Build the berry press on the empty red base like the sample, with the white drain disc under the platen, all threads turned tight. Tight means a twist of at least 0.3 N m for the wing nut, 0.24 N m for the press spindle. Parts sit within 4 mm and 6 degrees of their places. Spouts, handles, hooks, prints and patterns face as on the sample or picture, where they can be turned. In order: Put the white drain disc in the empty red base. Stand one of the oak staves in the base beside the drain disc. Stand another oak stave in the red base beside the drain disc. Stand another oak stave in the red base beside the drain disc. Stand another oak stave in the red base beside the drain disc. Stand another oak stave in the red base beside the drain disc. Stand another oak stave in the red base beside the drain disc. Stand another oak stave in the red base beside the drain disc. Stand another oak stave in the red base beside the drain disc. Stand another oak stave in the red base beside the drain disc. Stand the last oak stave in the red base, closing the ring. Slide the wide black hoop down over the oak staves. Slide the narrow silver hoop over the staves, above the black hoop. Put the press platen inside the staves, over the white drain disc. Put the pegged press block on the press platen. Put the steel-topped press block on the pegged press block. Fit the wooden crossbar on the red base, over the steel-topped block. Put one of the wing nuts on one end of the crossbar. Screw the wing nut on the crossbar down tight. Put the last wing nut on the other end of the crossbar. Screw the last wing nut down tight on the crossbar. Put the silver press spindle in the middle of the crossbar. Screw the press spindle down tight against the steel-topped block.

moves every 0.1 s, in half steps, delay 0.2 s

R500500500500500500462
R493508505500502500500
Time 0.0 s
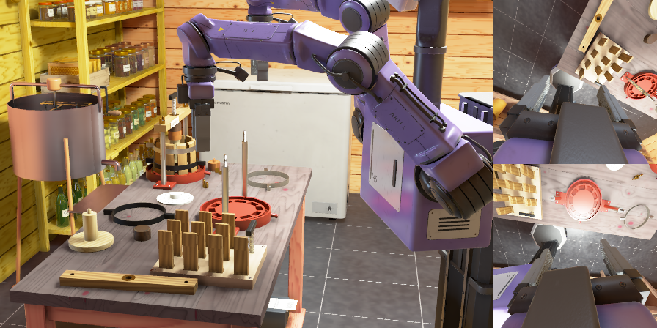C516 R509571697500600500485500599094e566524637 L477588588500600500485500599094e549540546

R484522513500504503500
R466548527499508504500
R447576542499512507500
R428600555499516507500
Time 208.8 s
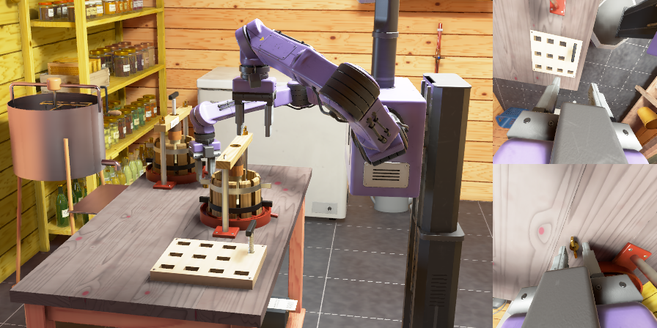C516 R466671780500600500408500460031e546599799 L505594631500600500598500482056e549556561

hold
hold
R500500500500500500470
hold
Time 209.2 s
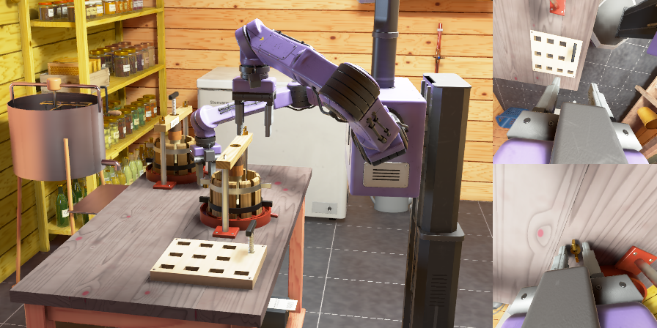C516 R466673780500600500408500460031e546600799 L505594631500600500598500482056e549556561

hold
hold
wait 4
R501476498
R501450496
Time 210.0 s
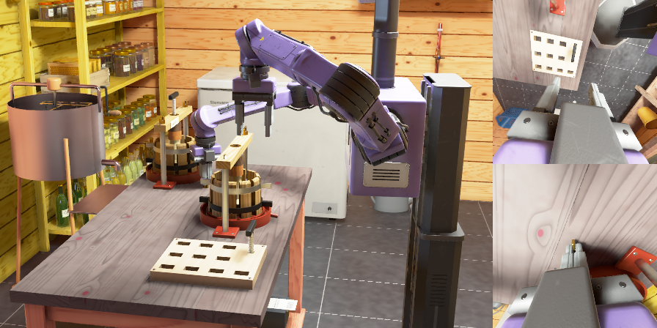C516 R466673780500600500408500460005e546600799 L505594631500600500598500482056e549556561

R503406487
R504374475e505458507
R510352452500502500500e505454504
R515346430498504499500
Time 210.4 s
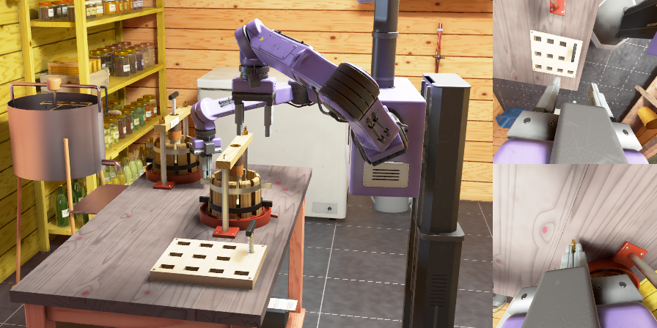C516 R467665779500600500408500460005e547597800 L505594631500600500598500482056e549556561

R520356404500506497500
R523368383500506497500
R527388363501508498500
R529404350500508500500e463444460
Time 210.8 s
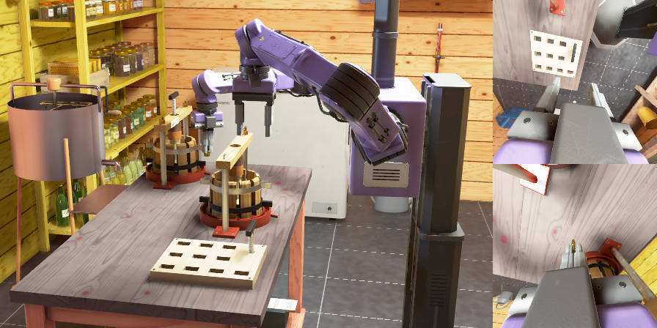C516 R469641768500600500407500462005e547589800 L505594631500600500598500482056e549556561

R531422338500510500500e456446450
R533434332498510499500e450450440
R534448328498510499500e446450429
R535456326498510499500e445450418
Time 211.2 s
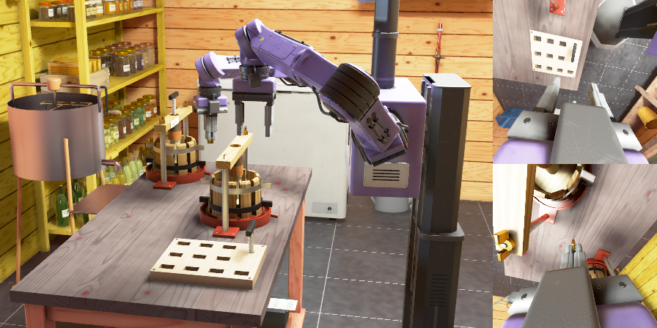C516 R473625743499600500406500467005e542579794 L505594631500600500598500482056e549556561

R535464324500510500500e445452408
R535464324500510500500e448452398
R534466325500510500500e453454389
R534466328497510500500e460456379
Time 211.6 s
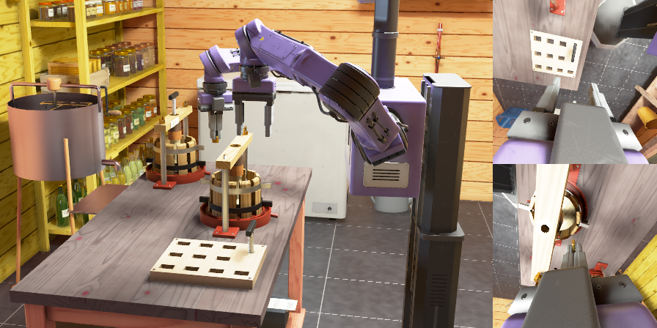C516 R479618715500600501404500472005e533571782 L505594631500600500598500482056e549556561

R533470332497510500500e468462376
R530478343497510500500e476470379
R524498379e482486404
R516514418e485500435
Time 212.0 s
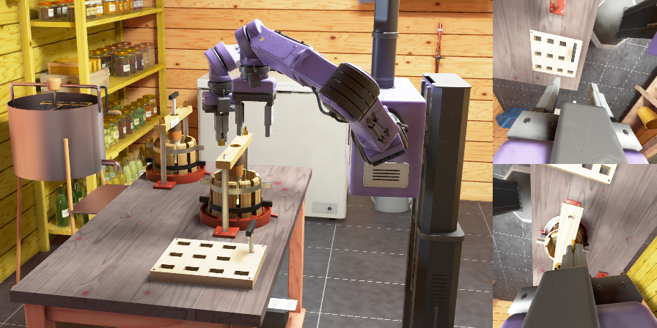C516 R485612684500600501402500478005e525562757 L505594631500600500598500482056e549556561

R507518459499502502500
R501512486
hold
hold
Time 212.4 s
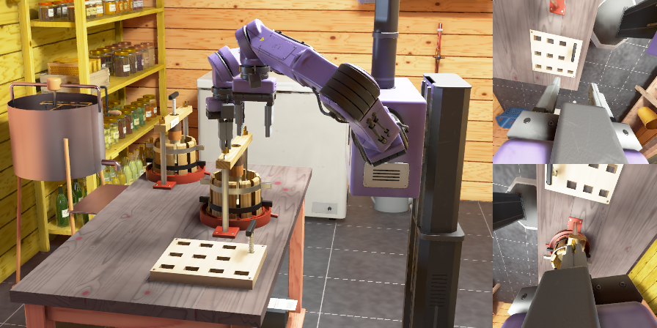C516 R487614674500600500402500480005e523562750 L505594631500600500598500482056e549556561

hold
hold
hold
hold
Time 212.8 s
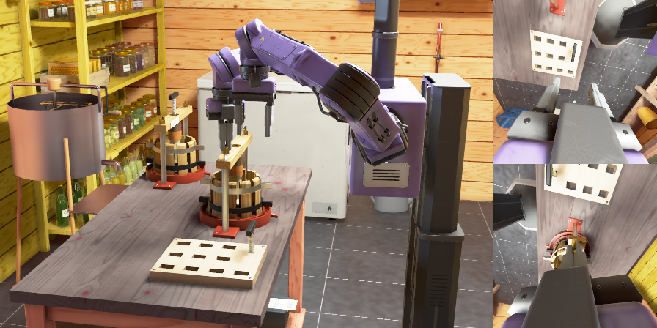C516 R487614674500600500402500480005e523562749 L505594631500600500598500482056e549556561

hold
R500500503
R499500507
R499502512
R499502514
R498502516501500498500
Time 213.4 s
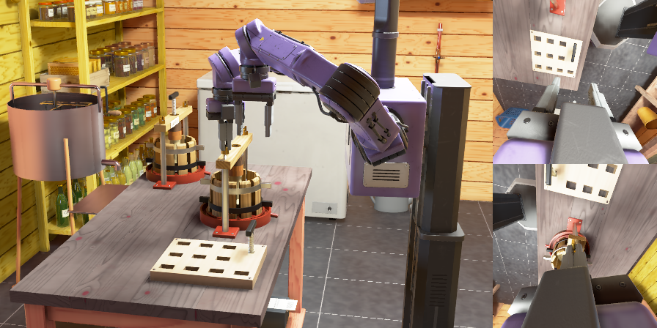C516 R486614674500600500402500480005e523562750 L505594631500600500598500482056e549556561

R499504514
R499506512
R499508507
R499512504
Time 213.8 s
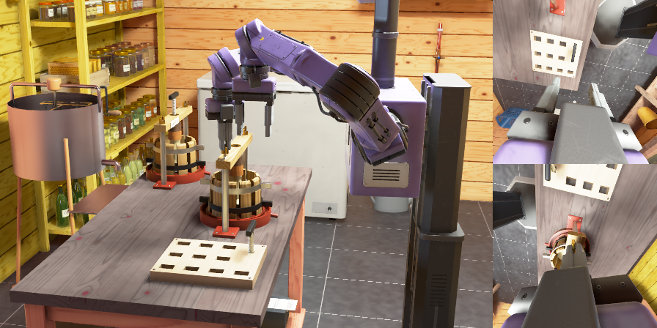C516 R486615677500600500402500480005e523562751 L505594631500600500598500482056e549556561

R500514503
R500514500
R500512500
hold
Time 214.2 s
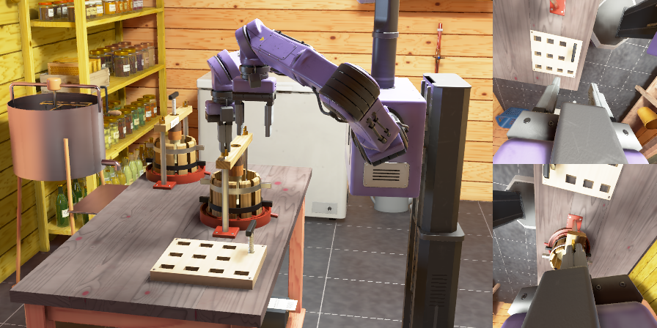C516 R486617677500600501402500480005e523563752 L505594631500600500598500482056e549556561

R500500500
hold
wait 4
R500500500500546500500
R500500500500590500500e516464492
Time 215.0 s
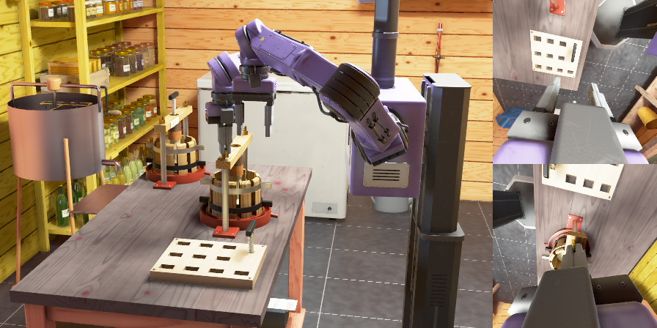C516 R486617677500600501402500480005e523563752 L505594631500600500598500482056e549556561

R500500500500630500500
R500500500500640500500e527448485
R500500500500644500500
R500500500500636500537e529452480
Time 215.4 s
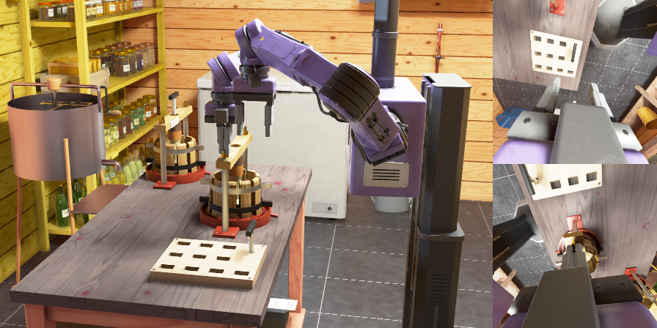C516 R486618677500600500407500537005e526556750 L505594631500600500598500482056e548555561

R500500500500600500500
hold
hold
R494500501
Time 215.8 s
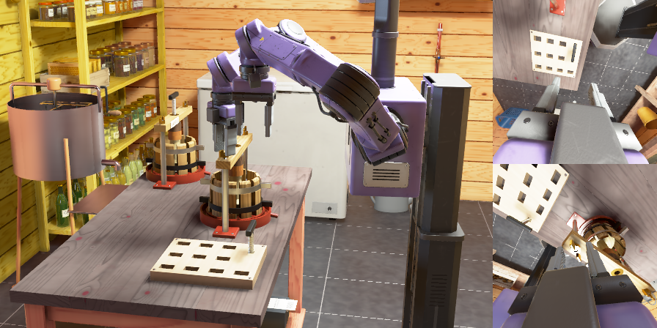C516 R486618677501600500445500583042e529550748 L505594631500600500598500482056e548556561

R474500497500494500500
R449500493500486500500
R437500499500480500500
R442502512499478502500
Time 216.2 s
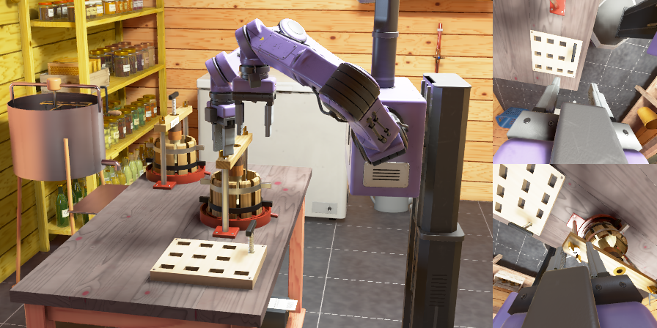C516 R484618677501600500447500585042e530550747 L505594631500600500598500482056e549556561

R463502534499478502500
R486500550500478503500e498512544
R513500561502478501500
R535500559500478500500
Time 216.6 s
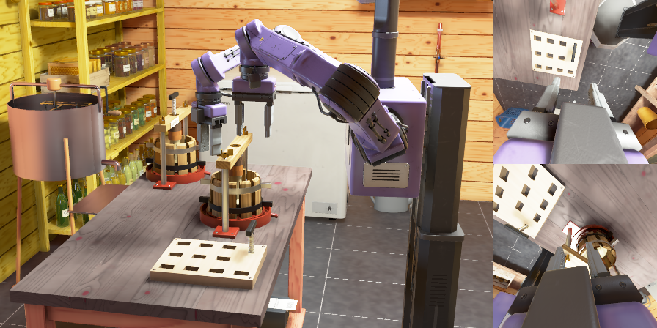C516 R476618679501600500437501578043e527554745 L505594631500600500598500482056e549556561

R552500544500478500500
R560498524500478500500
R555498498500478500500
R542498472501476498500
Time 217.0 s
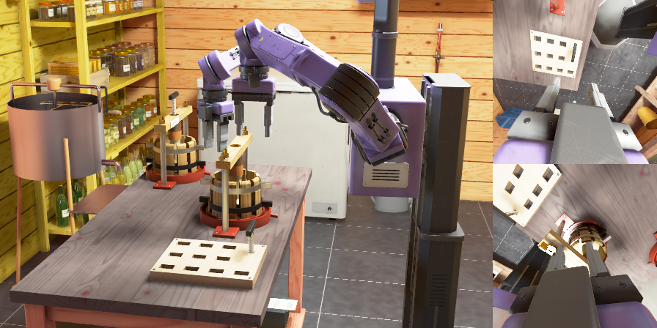C516 R482618688500600500427500568042e530553757 L505594631500600500598500482056e549556561

R520500449501478498500e486508469
R499502433501478498500
R475502429500478500500
R457500432500478500500
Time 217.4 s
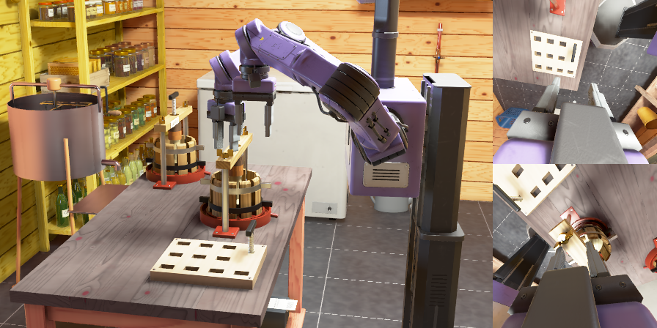C516 R487618684500600500420500560042e530552756 L505594631500600500598500482056e549556561

R444500451500478500500
R440500476500478500500
R450502509499478502500
R461502536499478502500e489522520
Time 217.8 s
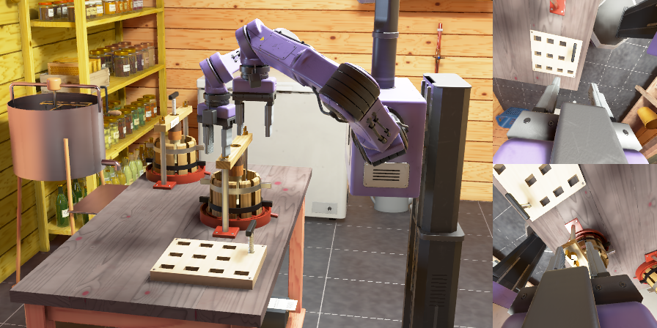C516 R480618674501600501413500549042e525556745 L505594631500600500598500482056e549556561

R483500558499478502500e496514550
R502500568500478500500
R523500564500478500500
R539500554500478500500
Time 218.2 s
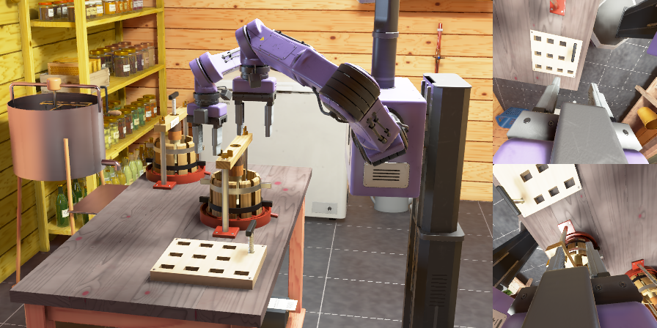C516 R475618679500600500407500538043e523560745 L505594631500600500598500482056e549556561

R550500527500478500500
R551500500500478500500
R543500468500478500500
R530500442501478498500e490504464
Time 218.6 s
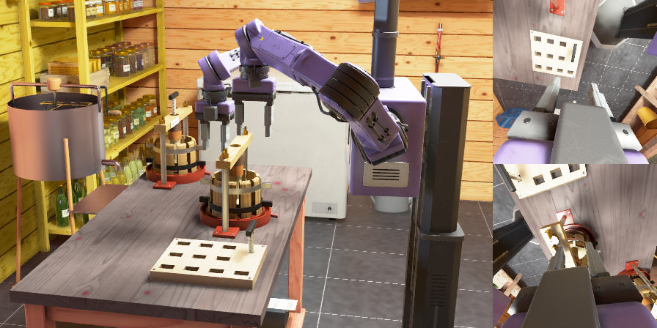C516 R480618687500600500403500526042e526559756 L505594631500600500598500482056e549556561

R513500426501478498500e483512441
R494500421501478498500e479518427
R475500429498478499500
R460500448500478500500
